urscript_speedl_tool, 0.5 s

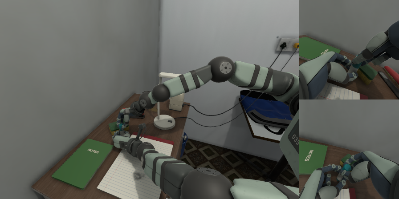R -133 422 505, -31 92 -24, -63 -1 78, 12, tips 17 26 103, 21 50 105, 0 51 104, -8 37 47. L -135 458 500, -13 32 94, 99 -2 15, 16, tips 13 -23 104, 19 -51 105, 5 -52 105, -9 -36 47. Camera 497, 0 48 88, 100 0 0

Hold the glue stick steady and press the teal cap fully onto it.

speedl(in_tool([0.021, 0.009, -0.039, 0.00, 0.00, 0.00]), a=5) # right
rq_move(255) # right
set_thumb([-0.002, -0.006, 0.006]) # right
set_index([0.000, 0.000, 0.000]) # right
set_middle([0.001, 0.002, 0.002]) # right
set_ring([0.000, 0.000, 0.000]) # right
speedl(in_tool([0.000, -0.001, 0.002, 0.00, 0.00, 0.00]), a=5) # left
rq_move(251) # left
set_thumb([-0.002, -0.002, 0.000]) # left
set_index([0.000, 0.000, 0.000]) # left
set_middle([0.000, -0.003, 0.002]) # left
set_ring([0.000, 0.000, 0.000]) # left
